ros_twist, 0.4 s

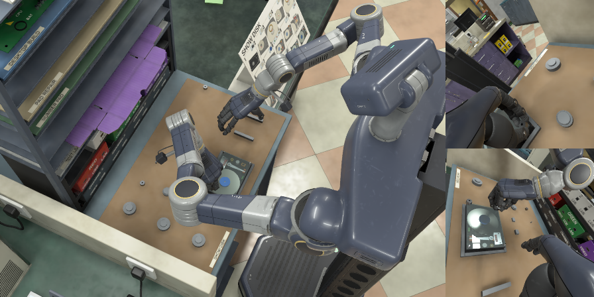R 398 -153 985, 0 0 -100, 64 76 0, 96, tips 15 -18 120, 21 111 122, 4 112 122, -12 113 119, -28 108 99. L 424 65 931, -1 0 -100, 94 -35 -1, 5, tips 14 -35 125, 24 -55 126, 6 -56 125, -10 -41 57, -22 -41 52. Base. Camera 129 654 2359, 18 -45 -88, -91 -42 3

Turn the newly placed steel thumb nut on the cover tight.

right_twist: {linear: {x: 0.000, y: 0.000, z: 0.000}, angular: {x: 0.00, y: 0.00, z: 0.00}}
right_gripper: {position: 0.096}
right_thumb: {thumb_x: 0.000, thumb_y: 0.000, thumb_z: 0.000}
right_index: {index_x: 0.000, index_y: 0.000, index_z: 0.000}
right_middle: {middle_x: 0.000, middle_y: 0.000, middle_z: 0.000}
right_ring: {ring_x: 0.000, ring_y: 0.000, ring_z: 0.000}
right_little: {little_x: 0.000, little_y: 0.000, little_z: 0.000}
left_twist: {linear: {x: 0.000, y: 0.003, z: 0.000}, angular: {x: 0.00, y: 0.00, z: 0.00}}
left_gripper: {position: 0.000}
left_thumb: {thumb_x: 0.002, thumb_y: 0.010, thumb_z: 0.005}
left_index: {index_x: 0.001, index_y: -0.003, index_z: 0.004}
left_middle: {middle_x: -0.001, middle_y: -0.006, middle_z: 0.004}
left_ring: {ring_x: 0.000, ring_y: 0.000, ring_z: 0.000}
left_little: {little_x: -0.001, little_y: -0.003, little_z: -0.003}
cmd_vel: {linear: {x: 0.000, y: 0.000}, angular: {z: 0.000}}
